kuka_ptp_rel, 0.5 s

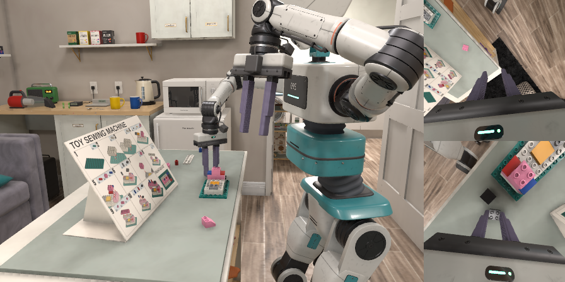R joints 96 57 -114 118 -96 72 -51, 388 -253 846, 0 0 -100, 93 38 0, 32. L joints 134 65 -97 121 -69 110 -81, 354 313 1141, 15 13 -98, -68 73 -1, 41. Torso joints 367. Base. Camera 541 1061 1303, -12 -96 -24, -99 12 -2

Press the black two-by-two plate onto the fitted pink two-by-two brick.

R: PTP_REL {A1 2.12, A2 -0.10, A3 1.87, A4 1.33, A5 2.49, A6 2.76, A7 4.24}
R: GRIP(1.1)
L: PTP_REL {A1 0.00, A2 0.05, A3 0.00, A4 0.02, A5 -0.01, A6 0.00, A7 -0.03}
